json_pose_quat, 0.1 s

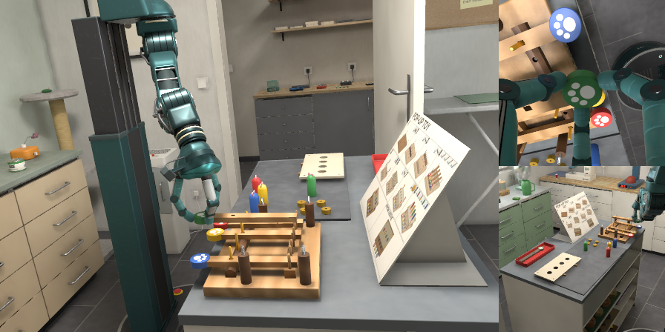R 312 -578 130, -1 -2 -100, -60 80 -1, 35, tips 0 -26 151, 23 13 151, -22 13 151. Base. Camera 540 -1375 466, -14 95 -28, 99 12 -10
{"arm": {"position": [0.312, -0.578, 0.130], "rotation": [0.007, 0.314, -0.949, 0.006], "gripper": 0.035, "thumb": [0.000, -0.026, 0.151], "index": [0.023, 0.013, 0.151], "middle": [-0.022, 0.013, 0.151]}, "base": [0.000, 0.000, 0.000]}

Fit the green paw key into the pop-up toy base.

{"arm": {"position": [0.312, -0.577, 0.122], "rotation": [0.006, 0.314, -0.949, 0.007], "gripper": 0.020, "thumb": [0.000, -0.013, 0.145], "index": [0.005, 0.002, 0.142], "middle": [-0.004, 0.004, 0.143]}}
